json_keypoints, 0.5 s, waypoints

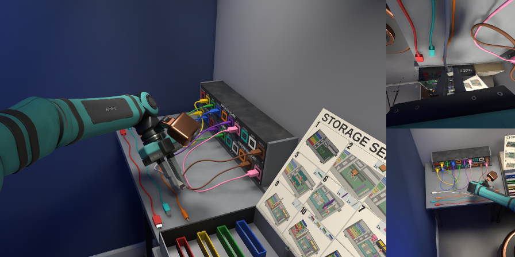R 585 -175 82, -36 -61 -71, 86 -51 0, 14. Camera -97 -401 641, 85 23 -48, 27 -96 2
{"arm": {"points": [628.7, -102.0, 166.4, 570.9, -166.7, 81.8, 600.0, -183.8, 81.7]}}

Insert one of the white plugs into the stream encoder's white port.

{"arm": {"points": [642.0, -76.4, 214.1, 622.1, -159.6, 129.4, 642.5, -162.0, 129.4]}}
